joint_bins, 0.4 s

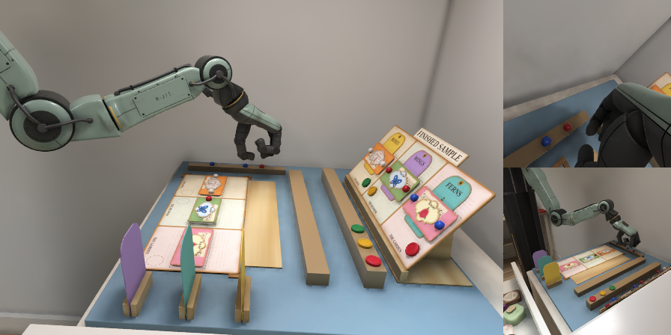R joints -8 22 88 -2 -72 2, 723 99 67, 2 0 -100, 100 9 2, 7, tips 22 37 128, 24 74 131, 8 52 89, -13 49 79. Torso joints 616. Camera 440 -684 378, 30 88 -37, 95 -31 4

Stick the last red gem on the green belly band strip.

123 140 106 125 139 133 15 128 128 128 128 128 128 128 128 128 128 128 128 128
